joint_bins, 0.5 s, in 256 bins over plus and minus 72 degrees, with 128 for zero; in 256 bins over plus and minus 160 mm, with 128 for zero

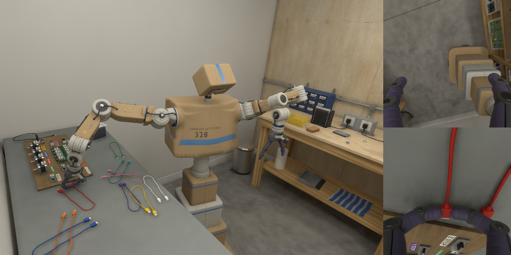R joints 40 109 -83 82 -63 2 126, 9 -745 2, -32 -20 -93, 55 -84 0, 10, tips 0 -15 129, 0 12 129. L joints 130 41 -104 124 -84 31 -98, 314 262 193, 0 0 -100, 0 -100 0, 126, tips 0 75 146, 0 -74 147. Torso joints 533. Base. Camera 1221 -620 814, -85 37 -38, 38 92 6

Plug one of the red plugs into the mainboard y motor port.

129 132 124 137 131 126 132 0 128 128 128 128 128 128 128 128 128 128 128 128 128 255 128 128 128 128 128 128 128 128 128 128
